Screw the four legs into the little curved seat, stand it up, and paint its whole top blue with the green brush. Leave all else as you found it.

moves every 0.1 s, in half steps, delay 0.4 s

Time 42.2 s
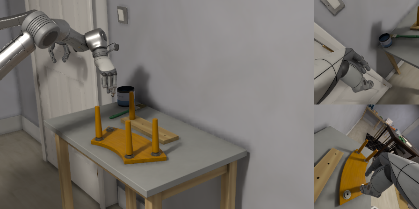C519 R452638680499600499544500410016t515528634i517574635m507547580r489543571e399564628 L375630792500600500407500464030t515473635i525427636m506426635r489426631e266593784

R535504559501460498500e501538536
R534504558503460500500e499538534
R532502557503462500500
R530502553502464497500
R526502542502470497500
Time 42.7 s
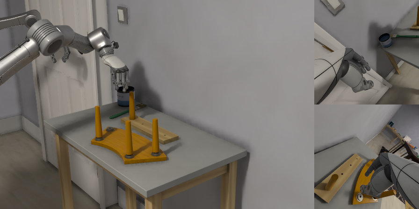C519 R461639696500600499572499431016t515528634i517574635m507547580r489543571e400573635 L375630792500600500407500464030t515473635i525427636m506426635r489426631e266593784

R518502529501478498500
R510500513
R500500503503496500500
hold
hold
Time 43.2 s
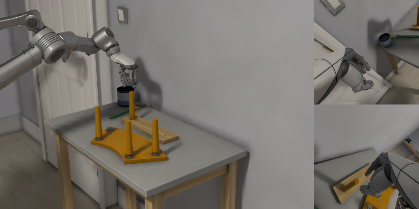C519 R469640710500600499590500457016t515528634i517574635m507547580r489543571e400582643 L375630792500600500407500464030t515473635i525427636m506426635r489426631e266593784

R498506496t500501500i500499500
R498516499t500503500i500497500
R498528499t501510498i501491498m500500497r500500498
R498534499t500501500i500499500m499500500r500500501
R498536496501500498500t499497501m500500501r500500501
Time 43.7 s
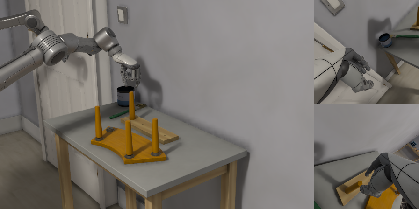C519 R470640712500600500592500461016t515528634i517574635m507547580r489543571e401583644 L375630792500600500407500464030t515473635i525427636m506426635r489426631e266593784

R496536495t499497501i499502501
R498530496t500503500i499497500e502516507
R497522498t501505500i500496500e499514512
R497510498t501505500i500495500
Rt501504500i501496500
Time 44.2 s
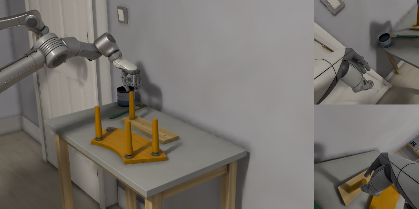C519 R471647713500600500592500462011t515531634i517571635m507547580r489543571e402586643 L375630792500600500407500464030t515473635i525427636m506426635r489426631e266593784

Rt500503499i500496499
Rt501512496i502489496m500500497r500500497
Rt502519493i503481493
Rt502520493i503481493m500500496r500500497
R498492499t502520493i503480493m500500497r500500497
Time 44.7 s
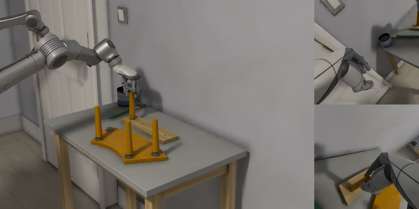C519 R470652712501600500592499461007t516534635i517568636m507547580r489543571e403587643 L375630792500600500407500464030t515473635i525427636m506426635r489426631e266593784

R497486498t502520493m500500497r500500497
R498474496t502520493m500500497r500500497
R498464493t502520493m500500497r500501497
R494454488t502520493m500500497r500501497
R486452479t502520493m500500497r500501497
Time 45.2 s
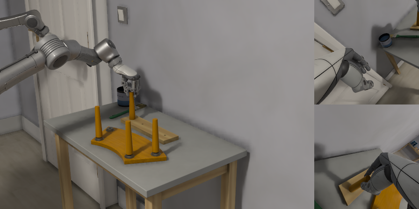C519 R470652713500600500592500462005t516536634i517566635m507547575r489544567e402587643 L375630792500600500407500464030t515473635i525427636m506426635r489426631e266593784

R472458461t502520493m500500497
R458472440t502520493m500500497r500501498e502432438
R446486422t502520493m500501498e500426424
R441494412t502520493r500502499e499432419
R438500410t502520493e499442419
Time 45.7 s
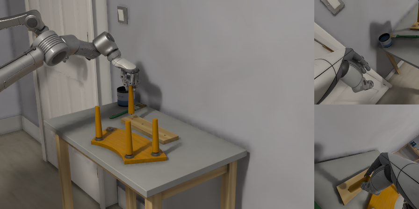C519 R469642710501600500592499462005t516536634i517566635m507547571r489545562e402578638 L375630792500600500407500464030t515473635i525427636m506426635r489426631e266593784

R441502412t502520493e496452426
R450508427t502520493e496466442
R464514445t502520493
R477522467t502520493
R489528484t502520493
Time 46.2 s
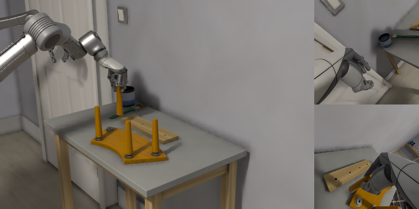C519 R456640693501600501592499462005t516536634i517566635m507548568r489547560e402563621 L375630792500600500407500464030t515473635i525427636m506426635r489426631e266593784

R498524493t502520493
R498518496t501520493
R498508496t501520493
Rt501520493
Rt501520493
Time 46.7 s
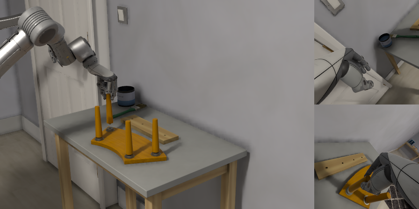C519 R448645681501600500592499462005t516536634i517566635m507548568r489547560e402558611 L375630792500600500407500464030t515473635i525427636m506426635r489426631e266593784

Rt501520493
Rt501520493
Rt501520493
R500498497502500501500t501520493
R500500497t501520493
R500502497t501520493
R500504497t501520493
R498504499t501520493
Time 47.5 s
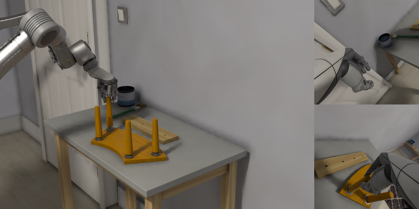C519 R448647681500600500592500462005t516536634i517566635m507548568r489547560e402559611 L375630792500600500407500464030t515473635i525427636m506426635r489426631e266593784

R498504496t501520493
R498504496t501520493
Rt501520493
R498502496t501520493
Rt501521493
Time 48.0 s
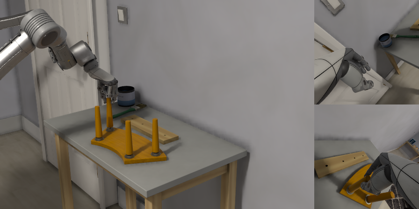C519 R448648681500600501592500461005t516536634i517566635m507548568r489547560e403560611 L375630792500600500407500464030t515473635i525427636m506426635r489426631e266593784

Rt501520493
Rt501520493
Rt501520493
R498500496500508500500t501521493
R500500497500546500500t501520493e490512550
R500500497500586500500t501521493
R498500499499610502500t501521493
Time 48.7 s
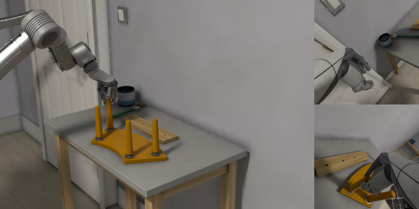C519 R448649681500600501592500462006t516535634i517566635m507548568r489547560e403560611 L375630792500600500407500464030t515473635i525427636m506426635r489426631e266593784

R498500499499616502500t501521493e492554597
R500500497499616502500t501521493
R497502498499606502500t501516495i502486495
R497500498499570502500t500505499i501495499
R498500499500530500500t500499500i500501500
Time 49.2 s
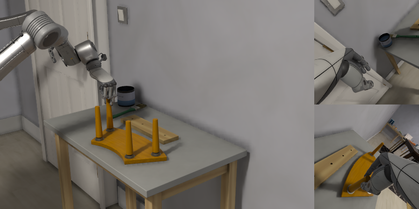C519 R448649680500600501554501416006t516535634i517566635m507548568r489547560e401567628 L375630792500600500407500464030t515473635i525427636m506426635r489426631e266594785

hold
Rt500499500
Rt500499500i500500499
R500498497t500497500i500502500
R498488496t499495500i499505500m500500502r500498503
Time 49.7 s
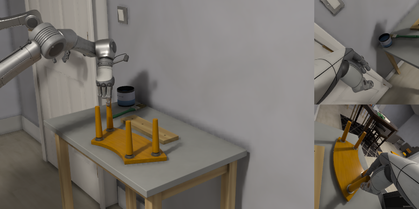C519 R448649681500600501495501400008t516534634i517568635m507548568r489547560e401575636 L375630792500600500407500464030t515473635i525427636m506426635r489426631e266593784

R498474496i499506500m500497505r500497507
R498458496i500503500m500497506r500497507e488490509
R500448497500498500500t500499500m499499508r500499506e479484514
R499448494500492500500t500499500m499501506r500500504e475476513
R502458491500484500500r500500503e480476503 L501498496
